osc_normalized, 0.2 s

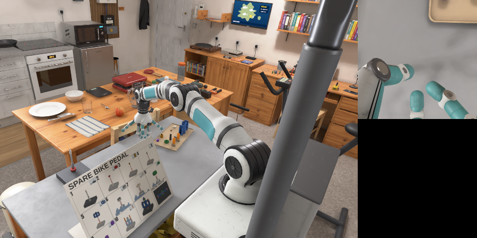R 755 -234 956, 0 0 -100, -78 63 0, 24, tips 0 -20 147, 112 -37 129, 11 16 146, -12 16 146, -113 -36 129. Base. Camera -117 605 1721, 53 -71 -47, -78 -62 7

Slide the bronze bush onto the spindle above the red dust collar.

[0.001, -0.007, -0.002, 0.004, 0.001, 0.000, 0.70, 0.000, 0.000, 0.000, 0.000, 0.000, 0.000, 0.000, 0.000, 0.000, 0.000, 0.000, 0.000, 0.000, 0.000, 0.000, -0.007, -0.351, 0.002]
